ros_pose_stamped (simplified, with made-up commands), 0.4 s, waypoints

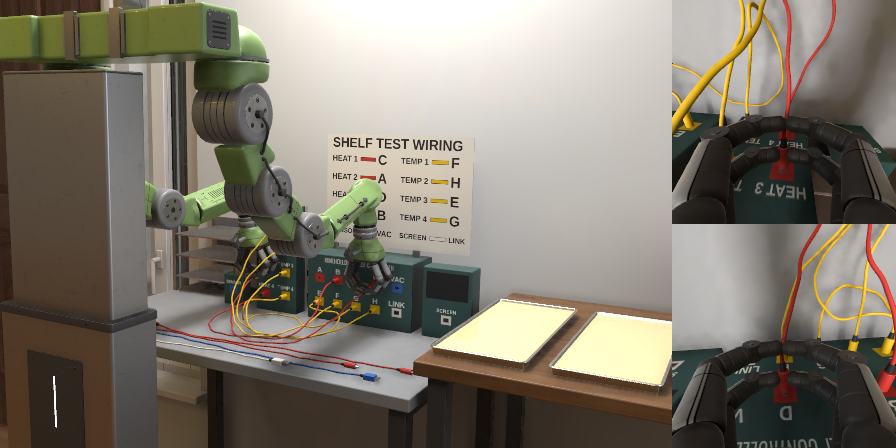R 634 -211 902, 12 0 -99, 6 100 1, 0, tips 19 -8 130, 18 5 130, -18 10 129, -18 -11 129. L 637 129 901, 12 -9 -99, 0 100 -9, 0, tips 18 8 131, 18 -6 131, -18 -11 129, -18 10 129. Base. Camera -1042 -1033 1351, 87 47 -14, 48 -88 1
right_pose: {position: {x: 0.6336, y: -0.2113, z: 0.9016}, orientation: {x: 0.030, y: 0.998, z: 0.002, w: 0.060}}
right_gripper: {position: 0.0000}
right_thumb: {thumb_x: 0.0187, thumb_y: -0.0077, thumb_z: 0.1301}
right_index: {index_x: 0.0184, index_y: 0.0053, index_z: 0.1302}
right_middle: {middle_x: -0.0184, middle_y: 0.0101, middle_z: 0.1293}
right_ring: {ring_x: -0.0184, ring_y: -0.0113, ring_z: 0.1293}
left_pose: {position: {x: 0.6370, y: 0.1290, z: 0.9013}, orientation: {x: -0.002, y: 0.997, z: -0.046, w: 0.061}}
left_gripper: {position: 0.0000}
left_thumb: {thumb_x: 0.0185, thumb_y: 0.0080, thumb_z: 0.1308}
left_index: {index_x: 0.0184, index_y: -0.0059, index_z: 0.1305}
left_middle: {middle_x: -0.0184, middle_y: -0.0110, middle_z: 0.1294}
left_ring: {ring_x: -0.0184, ring_y: 0.0103, ring_z: 0.1294}
base: {forward: 0.0000, left: 0.0000, turn_left: 0.000}

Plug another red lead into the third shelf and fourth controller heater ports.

right_pose: {position: {x: 0.6453, y: -0.2115, z: 0.9058}, orientation: {x: 0.030, y: 0.998, z: 0.002, w: 0.062}}
right_gripper: {position: 0.0002}
right_thumb: {thumb_x: 0.0187, thumb_y: 0.0019, thumb_z: 0.1240}
right_index: {index_x: 0.0184, index_y: -0.0093, index_z: 0.1207}
right_middle: {middle_x: -0.0184, middle_y: -0.0033, middle_z: 0.1214}
right_ring: {ring_x: -0.0184, ring_y: 0.0026, ring_z: 0.1213}
left_pose: {position: {x: 0.6491, y: 0.1290, z: 0.9066}, orientation: {x: -0.002, y: 0.997, z: -0.046, w: 0.064}}
left_thumb: {thumb_x: 0.0185, thumb_y: -0.0024, thumb_z: 0.1236}
left_index: {index_x: 0.0184, index_y: 0.0096, index_z: 0.1204}
left_middle: {middle_x: -0.0184, middle_y: 0.0030, middle_z: 0.1214}
left_ring: {ring_x: -0.0184, ring_y: -0.0032, ring_z: 0.1215}
base: {forward: -0.0003, left: 0.0000, turn_left: 0.000}
